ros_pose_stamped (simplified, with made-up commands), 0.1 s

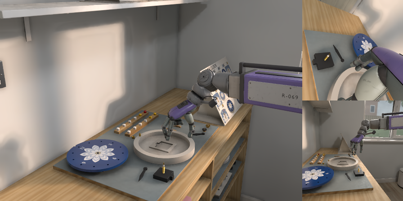R 613 -29 140, 0 -2 -100, 72 69 -1, 71, tips 15 5 122, 24 90 123, 6 90 123, -8 31 78, -18 33 70. Base. Camera 139 887 650, 51 -79 -34, -84 -55 1
pose: {position: {x: 0.6134, y: -0.0289, z: 0.1403}, orientation: {x: 0.392, y: 0.920, z: -0.010, w: 0.004}}
gripper: {position: 0.0705}
thumb: {thumb_x: 0.0151, thumb_y: 0.0048, thumb_z: 0.1224}
index: {index_x: 0.0236, index_y: 0.0902, index_z: 0.1227}
middle: {middle_x: 0.0061, middle_y: 0.0904, middle_z: 0.1230}
ring: {ring_x: -0.0084, ring_y: 0.0312, ring_z: 0.0784}
little: {little_x: -0.0181, little_y: 0.0325, little_z: 0.0702}
base: {forward: 0.0000, left: 0.0000, turn_left: 0.000}

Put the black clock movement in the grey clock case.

pose: {position: {x: 0.6155, y: 0.0193, z: 0.1258}, orientation: {x: 0.193, y: 0.981, z: -0.002, w: 0.001}}
gripper: {position: 0.0704}
thumb: {thumb_x: 0.0151, thumb_y: 0.0049, thumb_z: 0.1224}
index: {index_x: 0.0237, index_y: 0.0903, index_z: 0.1225}
middle: {middle_x: 0.0066, middle_y: 0.0904, middle_z: 0.1230}
ring: {ring_x: -0.0085, ring_y: 0.0313, ring_z: 0.0784}
little: {little_x: -0.0183, little_y: 0.0320, little_z: 0.0713}
